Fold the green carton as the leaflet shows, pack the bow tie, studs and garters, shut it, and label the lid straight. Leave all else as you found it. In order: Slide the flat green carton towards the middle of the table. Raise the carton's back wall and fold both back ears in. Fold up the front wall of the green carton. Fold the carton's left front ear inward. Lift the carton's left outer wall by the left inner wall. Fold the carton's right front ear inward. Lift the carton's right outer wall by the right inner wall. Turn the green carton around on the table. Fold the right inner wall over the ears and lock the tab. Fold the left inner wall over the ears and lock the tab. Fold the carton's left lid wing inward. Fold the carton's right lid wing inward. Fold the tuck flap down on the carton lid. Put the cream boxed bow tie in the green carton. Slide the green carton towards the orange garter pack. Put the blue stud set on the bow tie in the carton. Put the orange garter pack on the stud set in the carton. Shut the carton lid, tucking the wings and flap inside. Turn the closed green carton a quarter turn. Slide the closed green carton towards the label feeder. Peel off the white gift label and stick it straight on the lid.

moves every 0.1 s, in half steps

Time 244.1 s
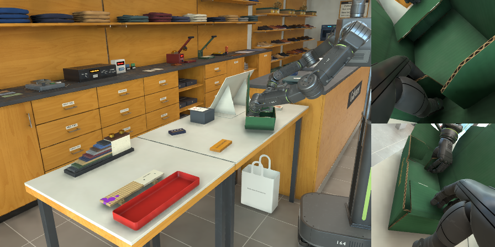C518 R629622716495599490434489425062t512503605i517575605m504579605r490576602l476577591e708556764 L596639664499600503493503400000t511469604i517459605m503458604r490459602l477460591e642569594

R467528474504440491500m499498501
R466534461509446487500
R466536454513452485500m500497501
R473530459514462488500m500496501
R481518475510476492500
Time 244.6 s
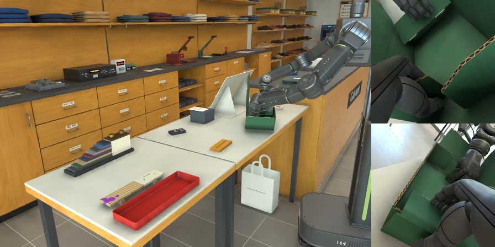C518 R623628709505600495465497406061t513503605i517575605m503578606r490576602l476577591e692559753 L596639664499600503493503400000t511469604i517459605m503458604r490459601l477460591e642569594

Rm500497500
R495504497m500497500
Rt500501500
Rm501498500
R498504499t499500500i500498500m501500500r500497500l500495501 L505526496t504480492i500511495m500504498
R499516502500500497500i500495500r500495500l500492501 L506522495t506468483i499518491m501507496r500503499
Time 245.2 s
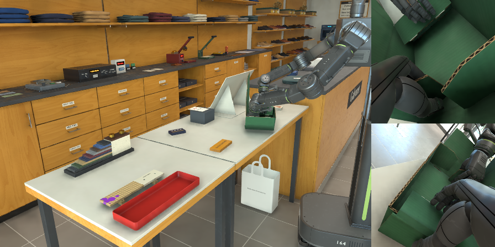C518 R622629708506600498470500405061t513502605i517575605m503575606r490576602l477576591e689559751 L596639664499600503493503400000t511469604i517459605m503459604r490459601l477460591e642569594

R498528503499500494500m500501499r500495500 L508518496t508459473i498524486m501510494r501504498l500501500
R498534506499500492500i500495500r500495500l500495500 L510514497t508459472r501504498
R500530507497500490500t501509500m500498499r500499500l500501500 L510510497500498497500
R501524508498500489500m500498500r500499500 L510508497l500502499
R504520508500500490500t501509500i500498500m500497500r500499500l500501500
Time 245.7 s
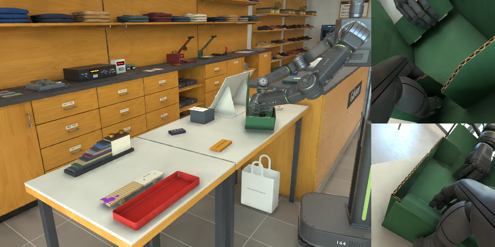C518 R622634709511599496470499405053t513507605i517569605m503575605r490571602l476570592e687560747 L596639664500600503493503400000t511468603i517459605m503459604r490459601l477460592e642569593

R504518508501500491500t500506500i500495500m500496500r500498500l500497500
R504514505502500490500t499505500i500494500m500495500l500495500
R503510507502498490500t499505500i500494500m500495500r500498500l500496500
R503504507502498490500i500494499m500496500l500496500 L507510497
R503502507504498491500t500505499i500494499m500496500l500497500
